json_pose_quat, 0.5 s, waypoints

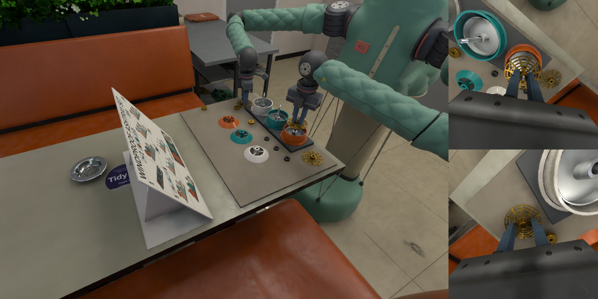R 593 -295 776, 0 0 -100, 50 87 0, 34. L 611 38 861, 0 0 -100, -25 97 0, 16. Base. Camera 1242 450 1351, -43 -60 -68, -82 57 1
{"right": {"position": [0.593, -0.295, 0.776], "rotation": [0.001, -0.259, -0.966, 0.000], "gripper": 0.034}, "left": {"position": [0.611, 0.038, 0.861], "rotation": [0.001, 0.125, -0.992, 0.000], "gripper": 0.016}, "base": [0.000, 0.000, 0.000]}

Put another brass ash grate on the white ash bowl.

{"right": {"position": [0.594, -0.295, 0.775], "rotation": [0.000, -0.255, -0.967, 0.002], "gripper": 0.003}, "left": {"rotation": [0.001, 0.124, -0.992, 0.000], "gripper": 0.000}}
